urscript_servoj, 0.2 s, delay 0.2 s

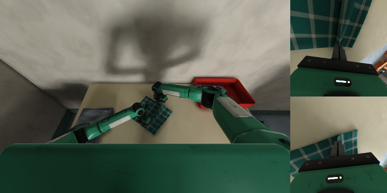R joints 61 17 -98 63 -110 85 91, 586 -158 41, -21 -30 -93, -58 -73 37, 3. L joints 26 20 -65 95 52 -80 22, 393 -16 40, -22 -30 -93, -57 -73 37, 2. Torso joints 836. Base. Head 0 54. Camera 129 1 816, 58 0 -82, 0 -100 0
servoj([1.0669, 0.2893, -1.7080, 1.0958, -1.9281, 1.4879, 1.5884]) # right
rq_move(249) # right
servoj([0.4622, 0.3410, -1.1330, 1.6543, 0.9036, -1.3960, 0.3795]) # left
rq_move(249) # left
set_torso([0.836])
set_base([0.000, 0.000, 0.0000])
set_head([0.0007, 0.9508])

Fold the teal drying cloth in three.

servoj([1.0575, 0.2713, -1.7097, 1.0595, -1.9299, 1.4763, 1.5743]) # right
rq_move(251) # right
servoj([0.4592, 0.3404, -1.1341, 1.6337, 0.9021, -1.3820, 0.3636]) # left
rq_move(255) # left
set_head([-0.0017, 0.9516])
